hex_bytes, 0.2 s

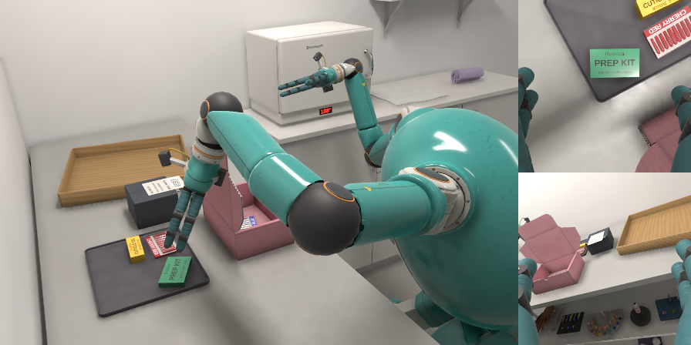R 94 374 1446, -83 7 -55, -49 35 80, 126, tips 0 -75 146, 12 74 147, -12 74 147. L -167 458 790, -38 92 2, 11 2 99, 126, tips 0 74 145, 12 -73 147, -12 -73 146. Base. Camera 598, -2 42 91, 100 5 0

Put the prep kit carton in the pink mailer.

80080080080080080000080080080080080080080080080086E891A2881D7AB865006800800800800800800800800800800800800
